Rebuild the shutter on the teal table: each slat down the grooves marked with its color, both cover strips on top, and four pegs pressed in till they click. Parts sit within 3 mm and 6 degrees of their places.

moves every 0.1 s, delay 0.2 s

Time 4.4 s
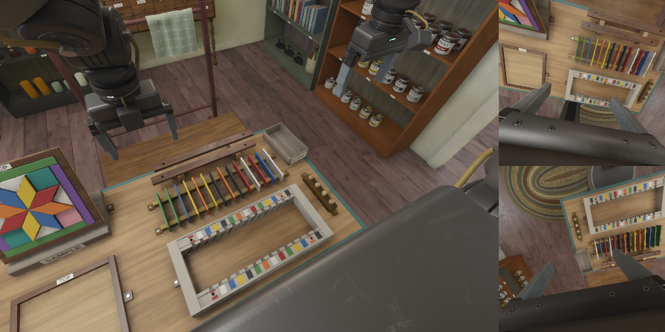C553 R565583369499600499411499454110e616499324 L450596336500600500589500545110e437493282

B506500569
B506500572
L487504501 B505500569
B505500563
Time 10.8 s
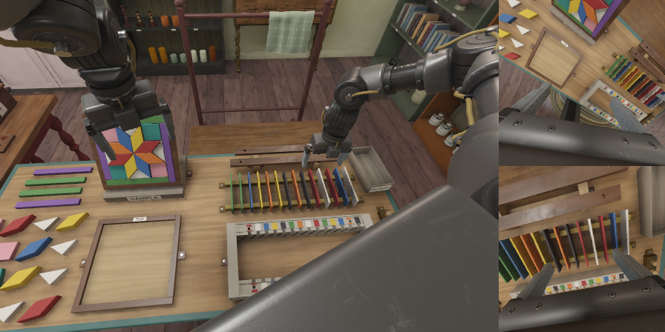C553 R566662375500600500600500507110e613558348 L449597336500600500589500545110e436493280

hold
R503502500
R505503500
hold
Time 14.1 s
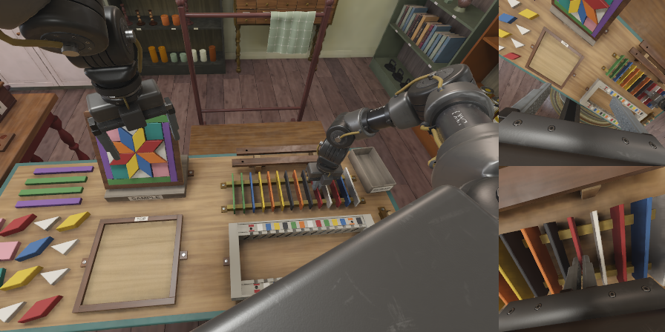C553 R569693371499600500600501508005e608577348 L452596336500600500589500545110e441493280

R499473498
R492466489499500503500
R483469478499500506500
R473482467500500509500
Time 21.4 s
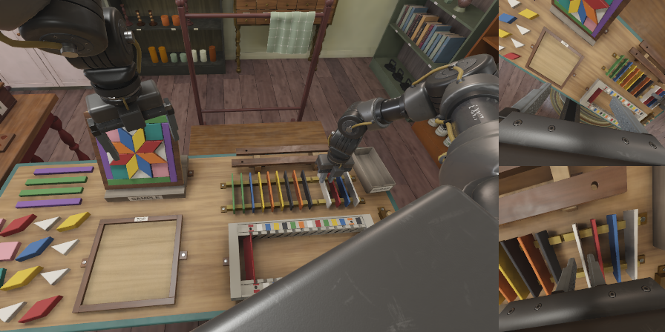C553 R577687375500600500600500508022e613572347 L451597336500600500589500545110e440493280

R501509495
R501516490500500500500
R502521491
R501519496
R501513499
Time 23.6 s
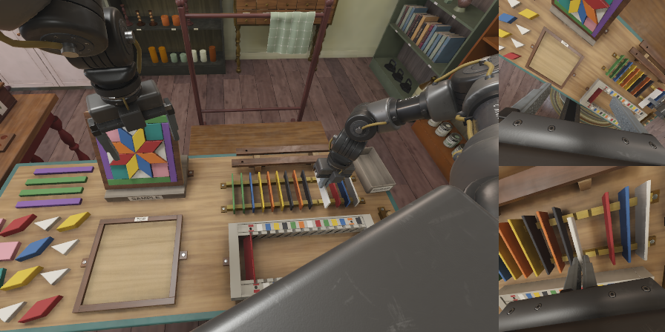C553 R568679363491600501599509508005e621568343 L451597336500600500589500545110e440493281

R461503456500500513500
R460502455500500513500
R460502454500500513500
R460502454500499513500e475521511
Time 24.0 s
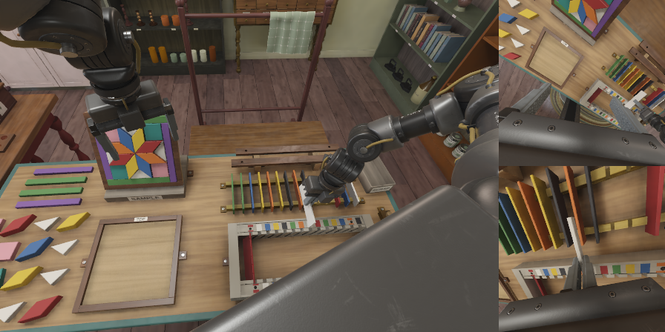C553 R552679345475597502596525509005e622571340 L451597336500600500589500545110e439493280

R461502454500499513500e473524511
R461502454499499514500e471527510
R461502454499499514500
R463503455500499513500
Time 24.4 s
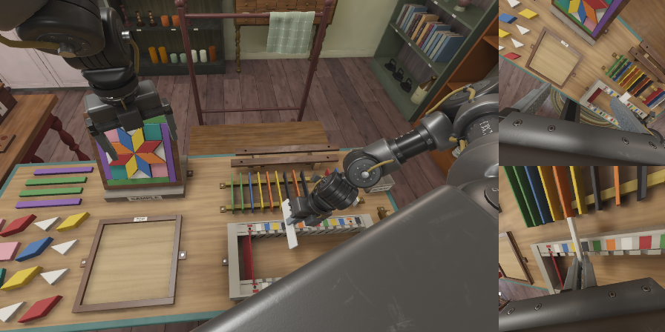C553 R535679328459591502591541510005e620578339 L450597336500600500589500545110e438493281

R468508461500500511500
R476513469500500509500
R487513482
R496511492
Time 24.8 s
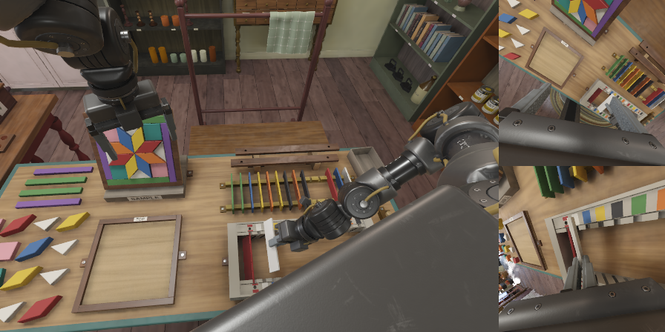C553 R521680312445584502583554510005e616590337 L450597336500600500589500545110e438493281

R502507499500500501500
hold
hold
hold
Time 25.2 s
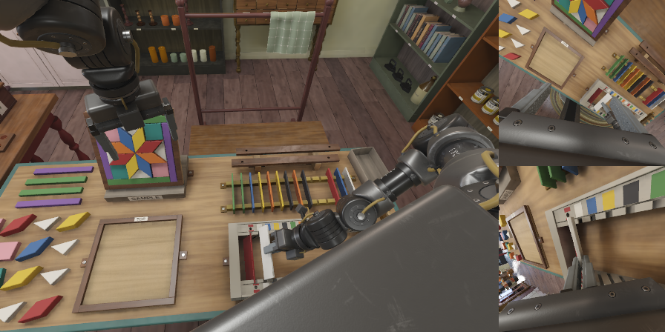C553 R519683309442582502581557511005e616596334 L451597336500600500589500545110e440493280

hold
R503507497
R503512496
R501513495496501500500
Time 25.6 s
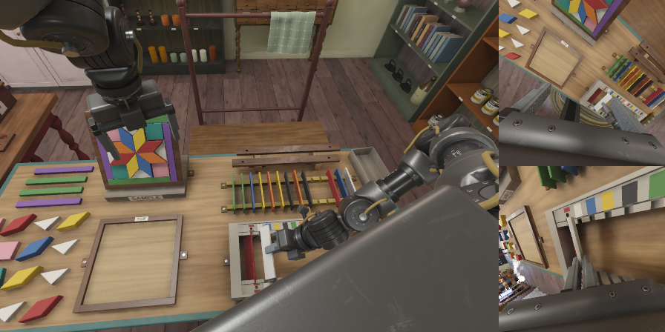C553 R520683309442582503581557511005e617596334 L452597336500600500589500545110e441493280

R499513496493501500500
R493518497493500499500e460508519
R488523499495498499500
R486523498
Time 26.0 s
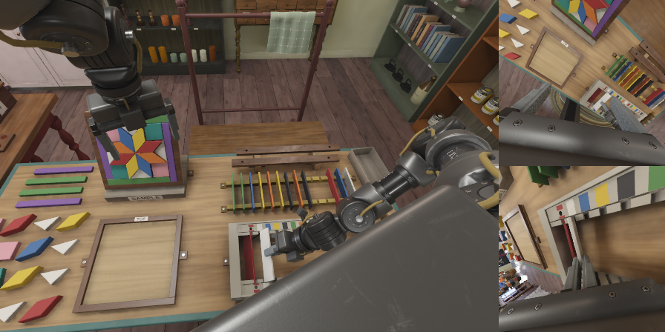C553 R520687309442581499581558507005e616597334 L451597336500600500589500545110e441493280

R489520498
R494512498
hold
hold
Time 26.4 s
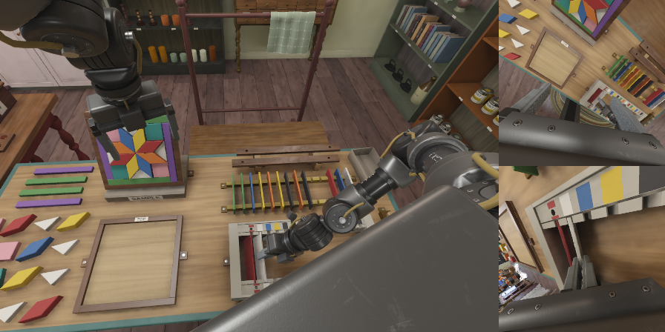C553 R515694308443582495582557507005e608602336 L452597336500600500589500545110e441493280

hold
hold
R502503499499500500510
R501503499499500500507
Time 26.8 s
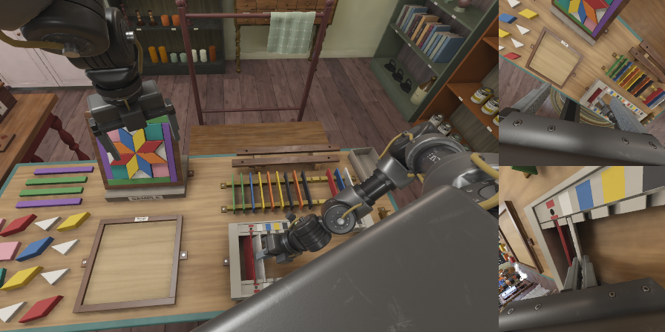C553 R514695308443582496582557507005e607603336 L452597336500600500589500545110e441493280

hold
hold
R506496500
R513485504
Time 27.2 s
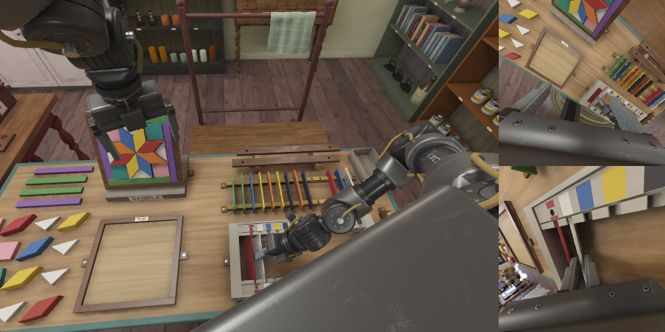C553 R514695309443582495582557506012e607603336 L452597336500600500589500545110e441493280

R514477516
R508478532
R500484544500500497510e473474529
R495494550500500491500e454476536
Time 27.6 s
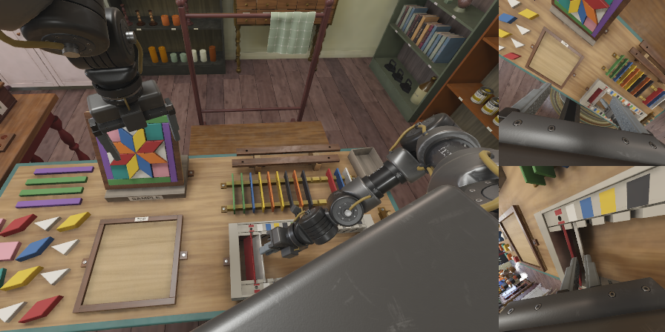C553 R518688313443582496582557507012e611598337 L452597336500600500589500545110e441493280

R492500552501500485500
R491504552501500481500
R490504552502500480500
R490504552502500480500
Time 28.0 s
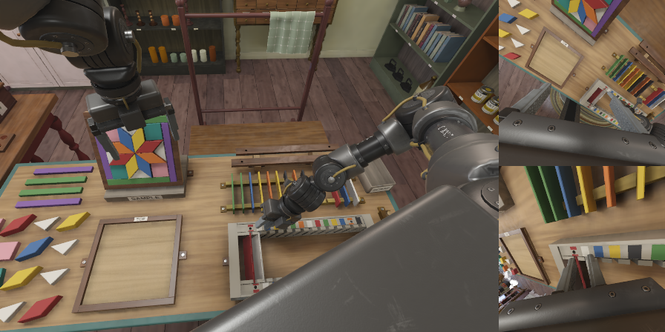C553 R515685332454589496589546507022e605587345 L451596336500600500589500545110e440493280

R491504552502500480500
R492504552502500480500e409484517
R493503550502500481500
R495503545501500483500
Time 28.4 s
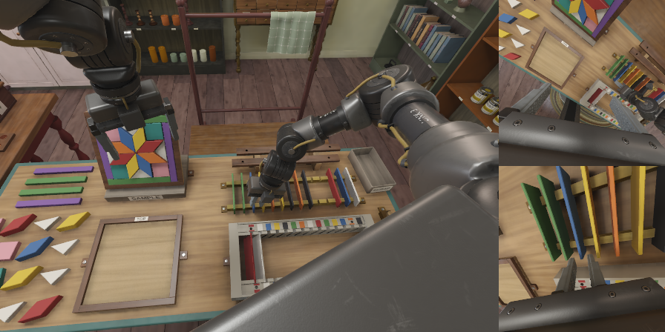C553 R512686353479598498597521508022e587581354 L451597336500600500589500546110e441493280

R497502533501500488500
R498501518501500494500
R500502508
hold
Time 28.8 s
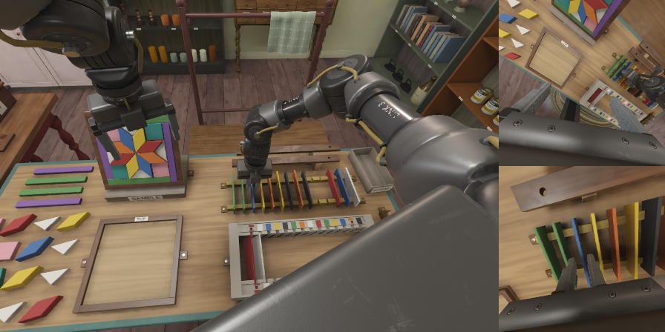C553 R510686368499600500600501507022e565577357 L452597336500600500589500545110e441493280

hold
R502502499
hold
R502503499
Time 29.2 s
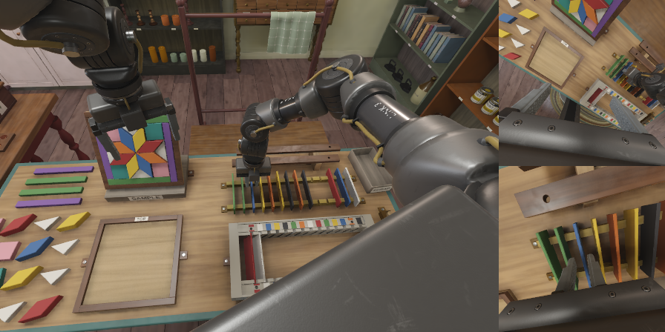C553 R509686370500600500600500507022e563577357 L452597336500600500589500545110e441493280

R503508495
R503515491
R503519491
R503519495
R503513499
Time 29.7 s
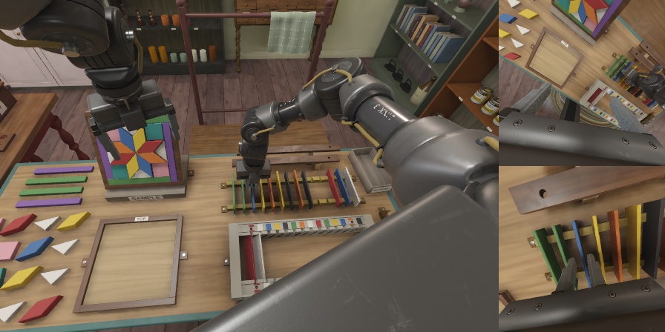C553 R509689368500600500600500507022e563579357 L452597336500600500589500545110e441493280

hold
hold
R502501499500499500478
hold
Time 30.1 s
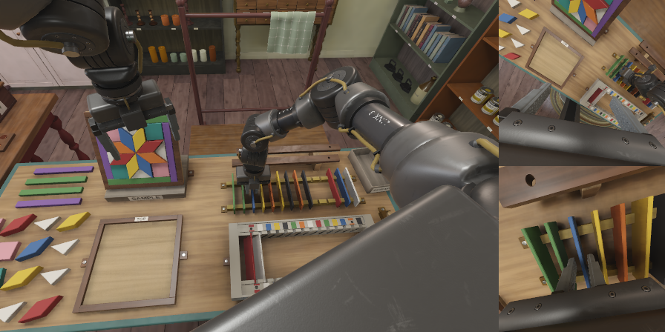C553 R509693367500600500600500507022e561582356 L452597336500600500589500545110e441493280

hold
hold
hold
R501501500500500500500
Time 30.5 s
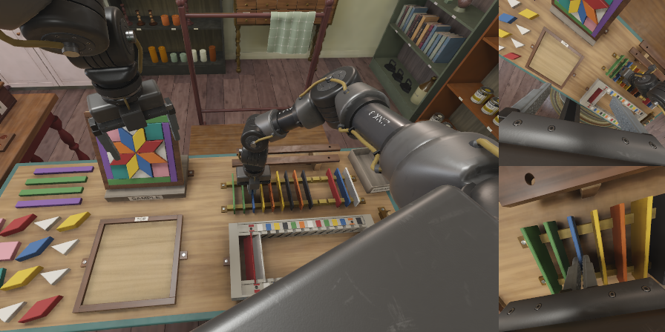C553 R510693367500600500600500508005e561582356 L452597336500600500589500545110e441493280

R501498500
R501485500
R502470498500500501500
R505464487500500505500
R512469472500499509500
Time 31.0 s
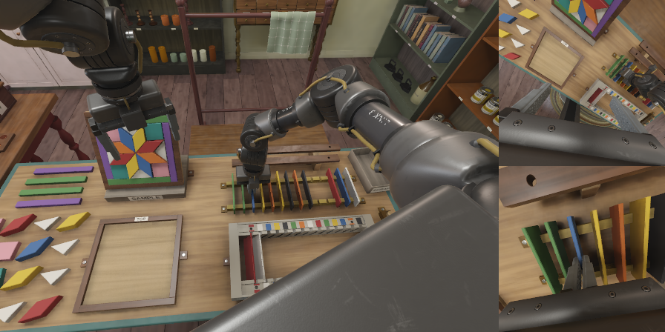C553 R510691367501600500600499508005e561581356 L452597336500600500589500545110e441493280

R518483458500499513500e525491502
R521494450500499516500
R521501445500499517500
R520503444500499518500
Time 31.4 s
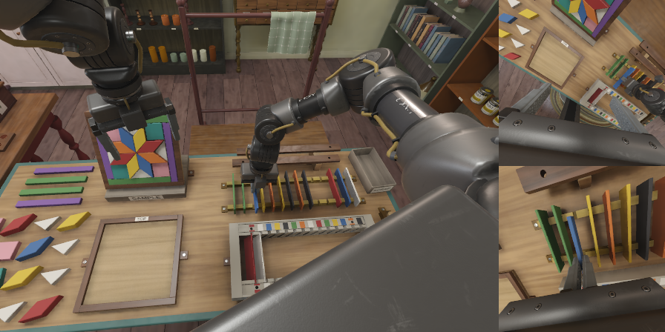C553 R512679357490600501599510508005e577574358 L452597336500600500589500545110e442493280

R519503444500499518500
R520503444500499518500
R520503443500499518500e529523479
R520504444499499518500e526525476
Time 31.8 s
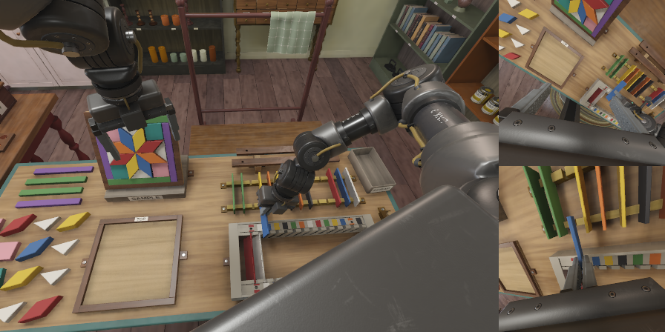C553 R519679336468595502594532509005e600580350 L452597336500600500589500545110e441493280

R518508452499499516500e516526478
R514513462500500513500e505526484
R508514477500500508500e491521495
R503512490
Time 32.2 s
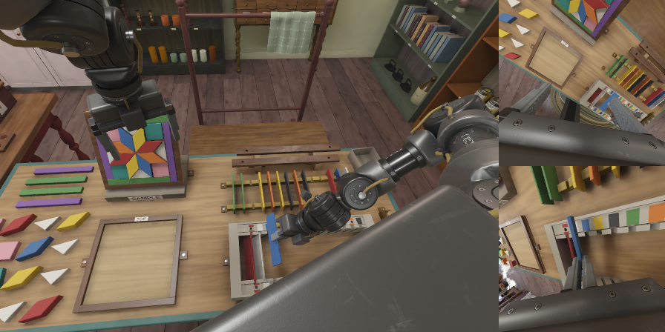C553 R526679316448585502585552511005e620588337 L452597336500600500589500545110e441493280

hold
R499505499
hold
hold
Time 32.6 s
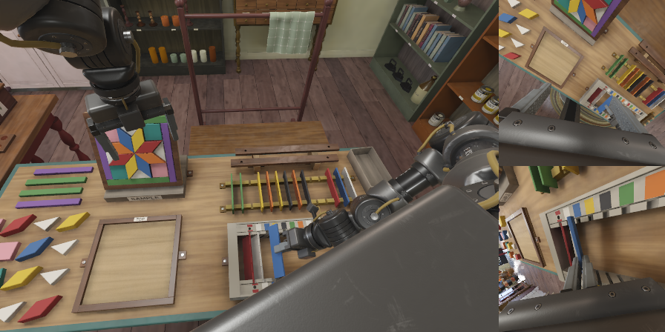C553 R526683310442581502581557511005e620593332 L450597336500600500589500545110e438493281

hold
R499507498
R499511497
R500512496497501500500
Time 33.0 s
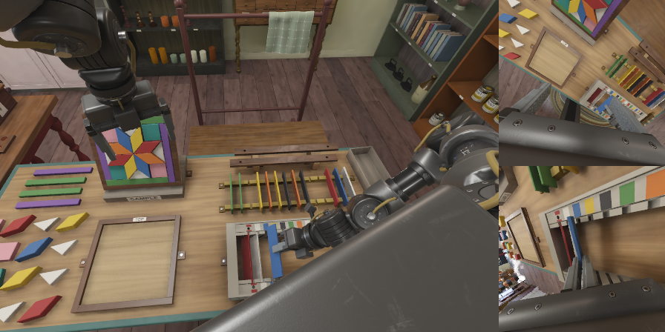C553 R524683310442582502581557511005e617593333 L448597336500600500589500545110e435494281

R499512497494502500500
R494516498493501499500
R488522500495499499500
R487522500
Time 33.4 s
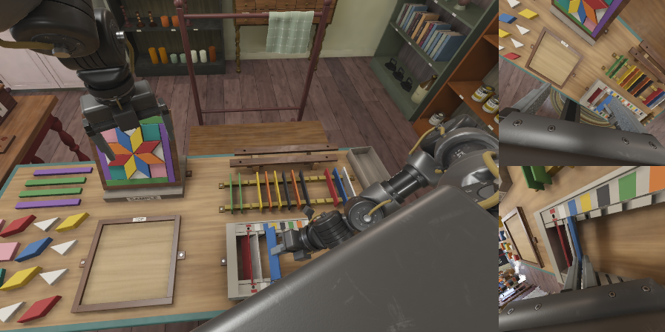C553 R523686309442582500581558508005e615595333 L448597336500600500589500545110e435494281

R489519499
R494512499
hold
hold
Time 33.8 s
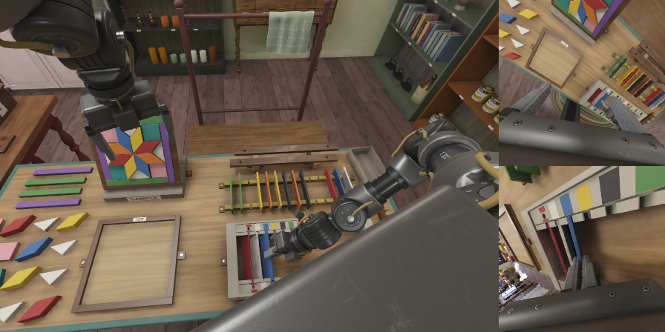C553 R518694309443582496582557506005e609600335 L448597336500600500589500545110e435494281

hold
R502501500500500501510
R502501500500500501507
hold
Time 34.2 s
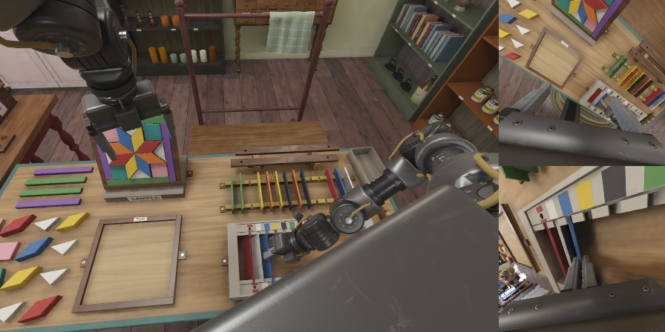C553 R519695309443582496582557506005e610601335 L449597336500600500589500545110e438493281

hold
R507496500
R514485504
R515477516
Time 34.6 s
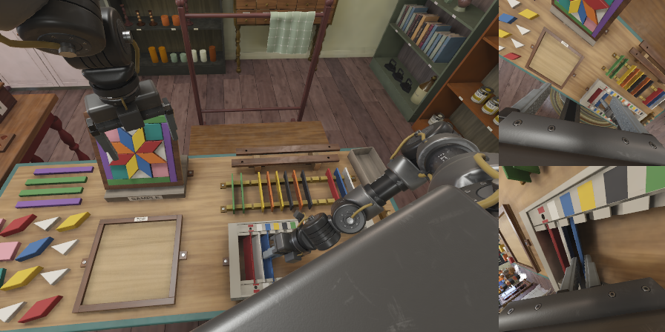C553 R520695309443582496582557506012e612601334 L451597336500600500589500545110e440493280

R510477532e491473522
R502484545499500497510e475474530
R496493551500500491500e458477537
R493500552501500485500
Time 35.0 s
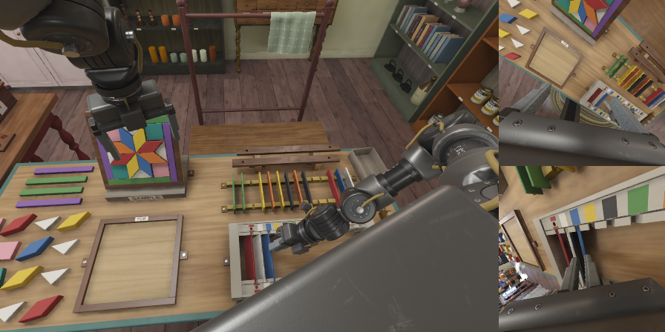C553 R525686315443582496582557506012e619592335 L452597336500600500589500545110e441493281

R491504552501500481500
R490505552501500480500
R490504553501500480500
R491504552502500480500
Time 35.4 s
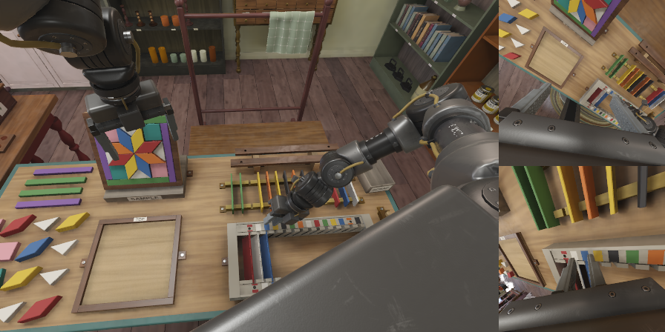C553 R521685335457590497590543507022e605584346 L450597336500600500589500545110e438493280

R491504552502500480500
R493504549502500481500
R495503544501500483500e419492510
R498502532501499487500e429493505
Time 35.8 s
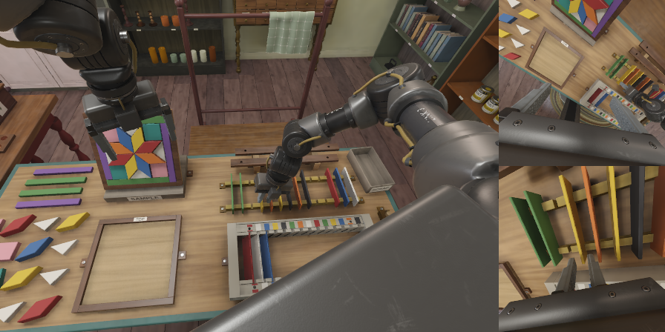C553 R518686356482598499598518507022e585579355 L449597336500600500589500546110e438493281

R501501519
R504501508
R504502502500500500500
hold
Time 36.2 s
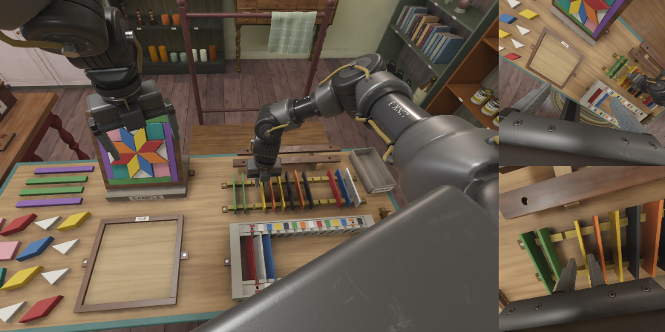C553 R518686370500600500600500508022e572577357 L452597336501600500589500545110e442493280

hold
hold
R502509495
R504516490
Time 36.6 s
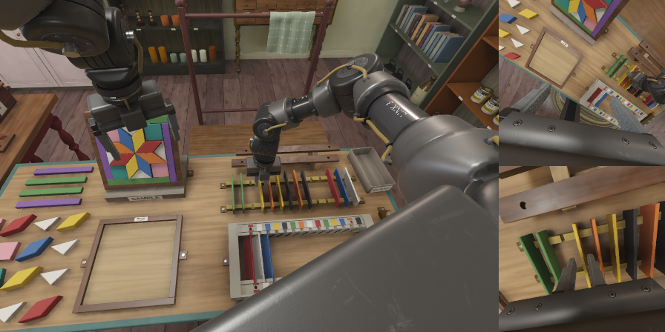C553 R517686370500600500600500507022e569577358 L452597336500600500589500545110e441493280

R504520491
R503519496
R502513498
hold
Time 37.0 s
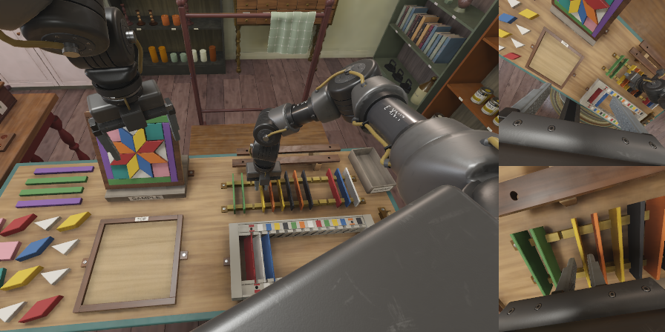C553 R518690368500600500600500507022e570580357 L452597336500600500589500545110e441493280

hold
R502501500500500500478
hold
hold
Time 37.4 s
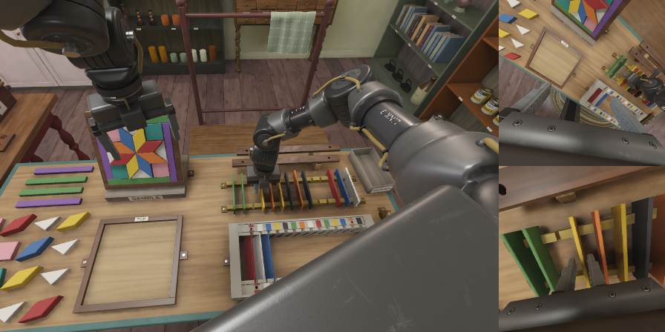C553 R518693367500600500600500508022e569582356 L452597336500600500589500545110e442493280

hold
R500499499
R500485499
R501471497500500501500
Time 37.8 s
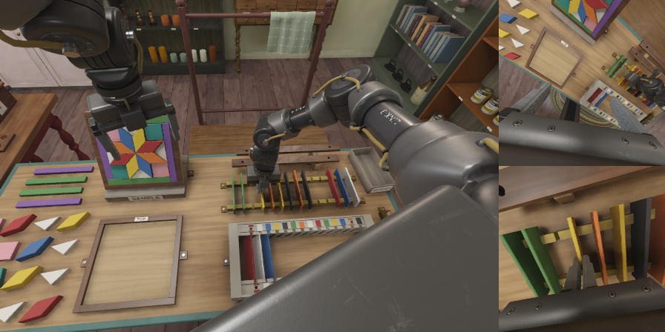C553 R518693368500600500600500507005e568582356 L452597336500600500589500545110e441493280

R504464487500500505500
R511469473500499509500
R517482459501499513500e527490500
R519494449501499516500
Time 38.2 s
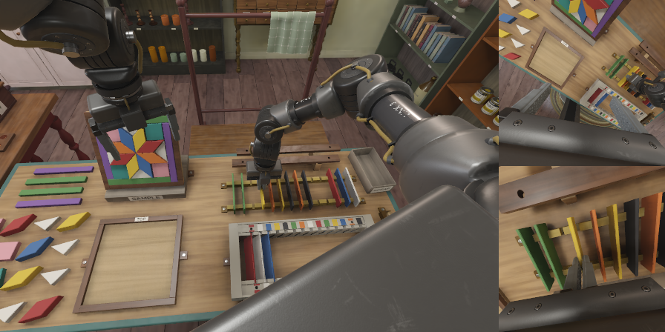C553 R518684366498600500600502507005e574576357 L452597336500600500589500545110e442493280

R519502445500499518500
R518503444499499518500
R518503444500499518500
R518503443500499518500e530518481
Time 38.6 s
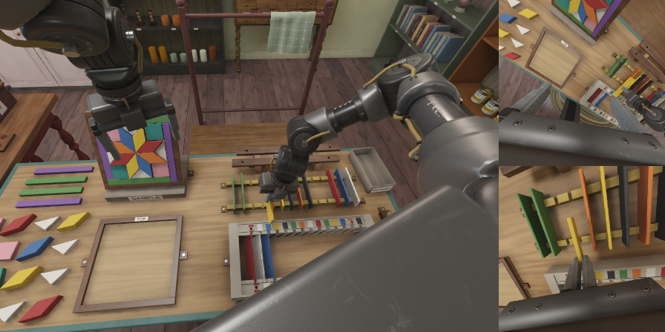C553 R523679347479598502597521509005e596576353 L452597336500600500589500545110e441493280

R518503443500499519500e528519478
R518503444499499518500
R517508451500499516500
R513513462500500513500
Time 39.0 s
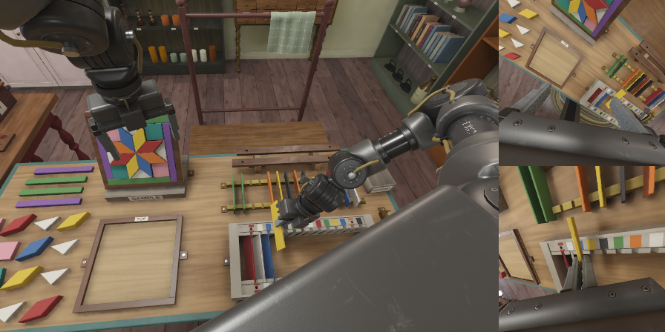C553 R530678326457590502590542510005e618582341 L452597336500600500589500545110e441493280

R508515477
R503512490
hold
hold
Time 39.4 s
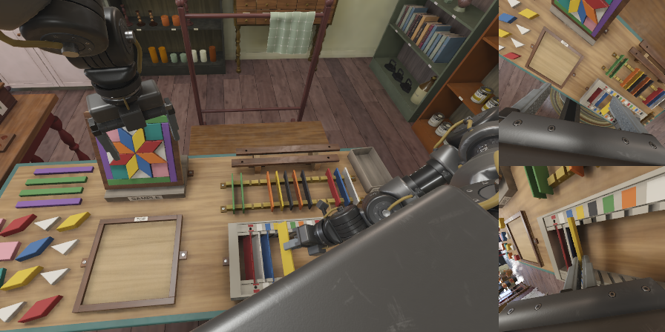C553 R533681311443582503582557511005e627588330 L451597336500600500589500545110e440493281

R498503500
hold
hold
R498506498
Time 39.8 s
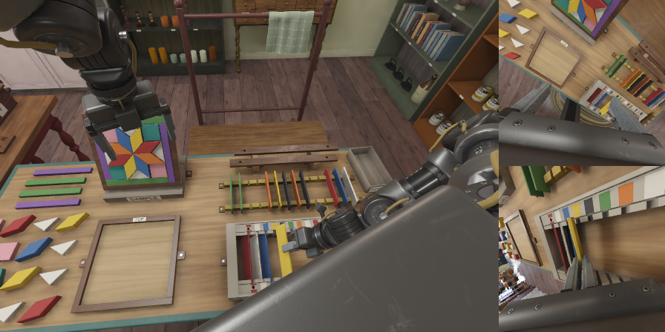C553 R531683311442582502581557510005e622590330 L448597336500600500589500545110e435494281

R498511498
R498513497497501500500
R498512497494501500500
R492516498494500499500
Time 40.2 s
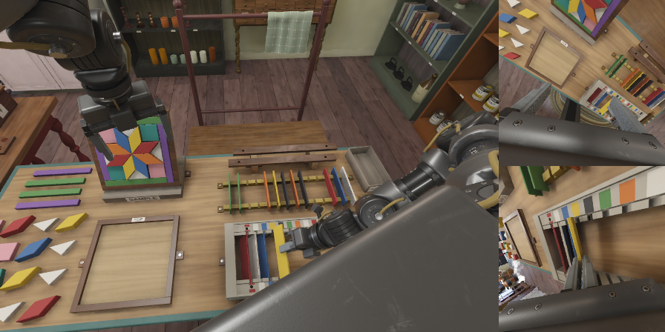C553 R528685311442582502581557510005e618592332 L446597337500600500589500545110e431494281

R487521500496499499500
R485522499498499499500
R488519499
R493512499
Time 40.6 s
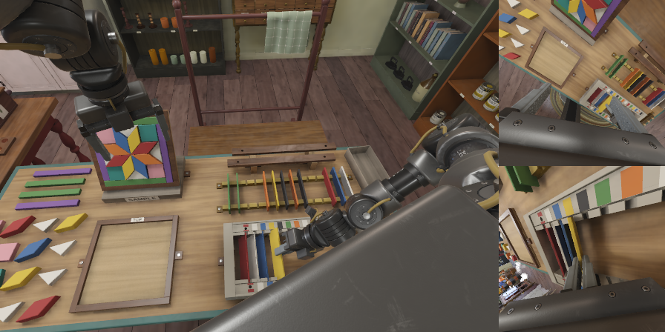C553 R523690310443582497582558506005e611596334 L444597337500600500589500545110e428494281

hold
R501501500
R501501500
hold
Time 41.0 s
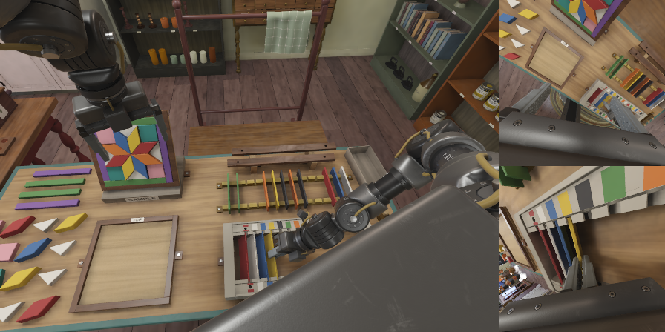C553 R520695310443582496582557506005e606599334 L443597337500600500589500546110e428495281

R501501500500500501510
R501501500500500501507
hold
hold
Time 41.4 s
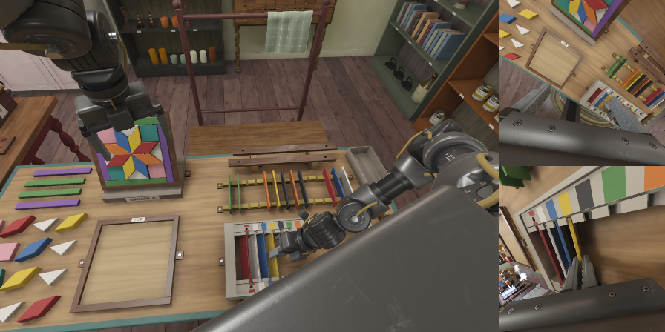C553 R521695310443582496582557506005e609599334 L445597337500600500589500545110e430494281

R507495502
R514484505
R515476517e508473511
R511476532
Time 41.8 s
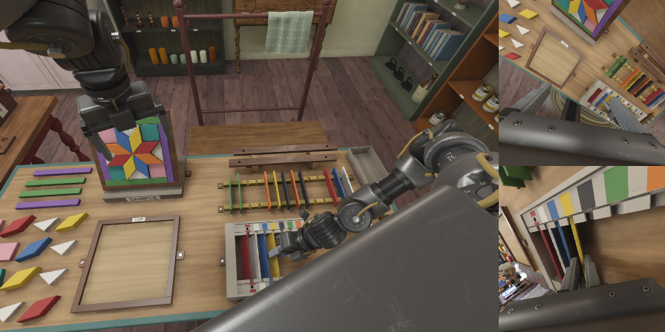C553 R523694310443582496582557506012e611598334 L446597336500600500589500545110e432494281

R507483546500500497510
R509493551501500490500
R511500553501500485500
R513503554501500482500
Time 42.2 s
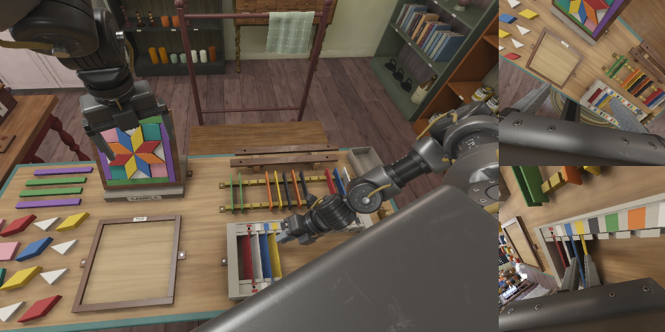C553 R529685321444583496582556506012e619587336 L448597336500600500589500545110e436494281

R513504553501500481500e452483534
R513504553502500480500e446484534
R513505554502500480500e442485532
R513505554502500480500
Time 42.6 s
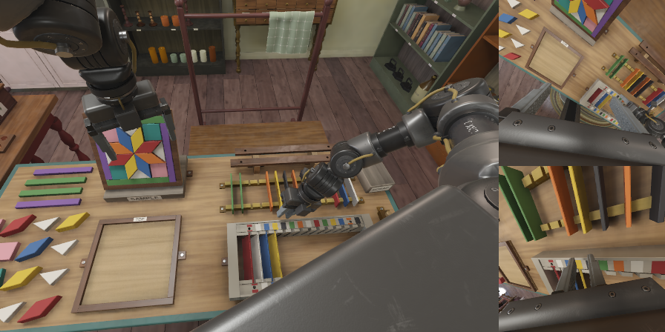C553 R533685342463593497593537507022e612580344 L449597336500600500589500545110e437493280

R513504551501500481500
R512503546501500483500
R510502535501500488500
R507503520501500493500
